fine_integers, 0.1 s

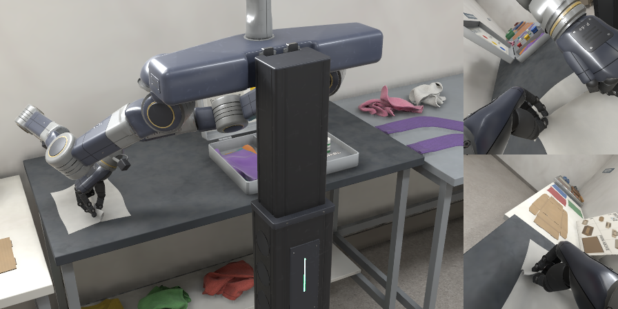R 353 372 23, 0 0 -100, 5 100 0, 0, tips 14 36 126, 25 48 125, 2 49 127, -10 42 56, -22 42 51. L 514 359 53, 0 -1 -100, 6 100 -1, 0, tips 17 -40 123, 23 -52 124, 3 -46 124, -10 -43 56, -22 -42 51. Base. Camera -1145 629 924, 81 -38 -45, -44 -90 -3
35321,37154,2252,-804,-31405,-76,0,1440,3560,12576,2533,4802,12501,180,4933,12670,-1011,4234,5614,-2170,4158,5121,51357,35893,5266,-980,-31364,134,0,1657,-3968,12293,2344,-5248,12376,264,-4572,12445,-1041,-4307,5577,-2205,-4196,5097,0,0,0

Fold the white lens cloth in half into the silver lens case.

35336,37110,3897,-673,-31394,-56,0,1694,5993,11708,2106,3858,12118,473,3828,12074,-1044,4212,5655,-2131,4156,5115,51399,35857,6027,-983,-31406,143,0,1665,-5338,11702,2230,-4761,12178,515,-3917,12005,-1061,-4336,5548,-2139,-4131,5071,3,9,3
